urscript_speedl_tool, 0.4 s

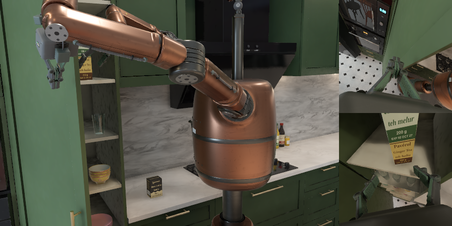R -383 -17 1403, -62 62 48, 57 -6 82, 114. L -346 38 865, -36 70 62, 81 -9 58, 0. Camera 841, 0 16 99, 100 3 0

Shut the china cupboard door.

speedl(in_tool([-0.178, 0.041, -0.091, 0.11, -0.10, -0.48]), a=5) # right
rq_move(44) # right
speedl(in_tool([0.062, 0.073, 0.066, -0.25, -0.02, 0.07]), a=5) # left
rq_move(254) # left
